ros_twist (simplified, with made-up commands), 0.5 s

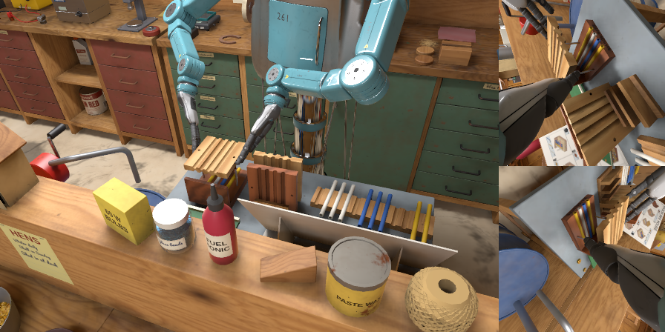R 469 -234 138, 72 -37 -59, 19 92 -34, 30, tips 55 104 74, 27 143 97, 5 154 102. L 379 92 140, 35 69 -64, -76 61 23, 28, tips 55 -104 74, 27 -142 99, 4 -153 103. Base. Camera 1099 591 835, -59 -49 -64, -59 80 -6

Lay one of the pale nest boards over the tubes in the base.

right_twist: {linear: {x: 0.000, y: 0.001, z: -0.016}, angular: {x: 0.01, y: 0.00, z: 0.00}}
right_gripper: {position: 0.035}
right_thumb: {thumb_x: 0.000, thumb_y: 0.000, thumb_z: 0.000}
right_index: {index_x: 0.000, index_y: 0.000, index_z: 0.000}
right_middle: {middle_x: -0.001, middle_y: 0.000, middle_z: -0.002}
left_twist: {linear: {x: 0.000, y: 0.001, z: -0.016}, angular: {x: 0.01, y: -0.01, z: 0.00}}
left_gripper: {position: 0.033}
left_thumb: {thumb_x: 0.000, thumb_y: 0.000, thumb_z: 0.000}
left_index: {index_x: -0.002, index_y: 0.003, index_z: 0.001}
left_middle: {middle_x: 0.001, middle_y: -0.001, middle_z: -0.002}
cmd_vel: {linear: {x: 0.000, y: 0.000}, angular: {z: 0.000}}
